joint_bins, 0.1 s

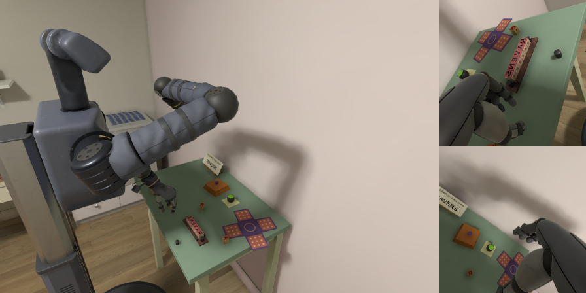R joints 111 11 -88 112 -105 95 -79, 437 56 417, 0 0 -100, 100 0 0, 96, tips 15 -12 123, 21 106 124, 4 106 125, -13 107 122, -28 104 102. L joints -13 23 -38 129 8 -67 3, 300 47 55, 0 0 -100, -74 67 0, 16, tips 15 -26 124, 15 -68 126, 6 -44 74, -10 -40 66, -21 -39 59. Torso joints 798. Base. Camera 42 -777 795, 49 75 -44, 84 -54 2

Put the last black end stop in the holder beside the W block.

128 128 128 128 128 128 128 255 128 128 128 128 128 128 128 128 128 128 128 128 128 128 128 134 116 117 121 124 124 121 43 128 128 128 128 128 128 128 128 128 128 128 128 128 128 128 127 128 128 128
